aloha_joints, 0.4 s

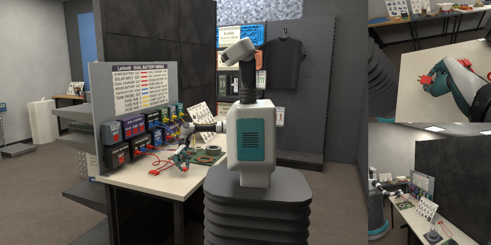R joints -2 69 101 118 -77 -26, 333 -338 894, -44 45 -78, 72 69 -1, 11, tips 15 28 124, 15 64 126, 6 44 66, -10 40 59, -21 39 53. Torso joints 334. Base. Camera 17 1017 1453, 22 -95 -21, -98 -22 -2
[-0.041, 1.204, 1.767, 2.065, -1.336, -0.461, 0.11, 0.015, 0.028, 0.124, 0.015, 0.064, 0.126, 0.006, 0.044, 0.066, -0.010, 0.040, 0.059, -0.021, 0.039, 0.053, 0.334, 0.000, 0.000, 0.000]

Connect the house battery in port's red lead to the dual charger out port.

[-0.040, 1.215, 1.770, 2.077, -1.333, -0.458, 0.00, 0.016, 0.042, 0.120, 0.017, 0.049, 0.121, 0.006, 0.045, 0.064, -0.010, 0.042, 0.056, -0.021, 0.041, 0.052, 0.334, 0.000, 0.000, 0.000]
